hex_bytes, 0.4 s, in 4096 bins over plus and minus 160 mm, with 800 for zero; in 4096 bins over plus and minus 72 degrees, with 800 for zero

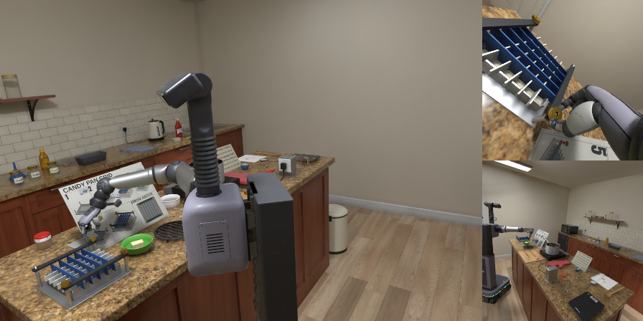R -616 565 1149, 1 100 0, -68 1 -74, 9, tips 13 24 104, 13 54 105, 6 37 54, -8 34 49. Base. Camera 657, -2 26 97, 100 8 0

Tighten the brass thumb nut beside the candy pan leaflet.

8007FF801805804BF4FFF80080080080080080080180D7FC80080D7F8800800800
